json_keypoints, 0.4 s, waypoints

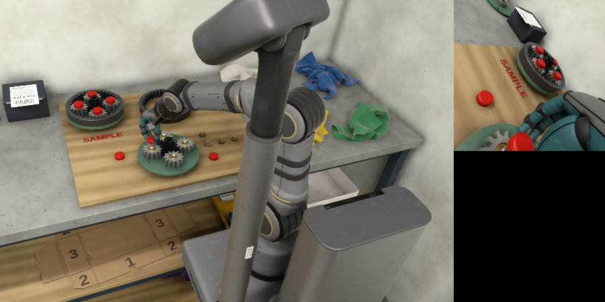R 429 196 95, 0 -1 -100, 95 32 0, 21, tips 13 23 104, 20 56 105, 5 57 105. Base. Camera -464 419 814, 69 -35 -63, -38 -92 10
{"arm": {"points": [429.0, 196.7, 215.1, 409.4, 189.6, 95.2, 448.4, 202.6, 95.1], "thumb": [13.2, 22.8, 104.2], "index": [19.8, 55.9, 105.1], "middle": [5.2, 57.1, 104.7]}, "base": [0.0, 0.0, 0.000]}

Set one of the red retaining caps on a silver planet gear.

{"arm": {"points": [426.1, 197.9, 196.4, 413.5, 193.1, 76.5, 438.3, 201.4, 76.4], "thumb": [13.9, 36.6, 100.7], "index": [18.8, 49.4, 103.1], "middle": [5.5, 50.4, 102.8]}, "base": [-0.1, 0.0, 0.000]}
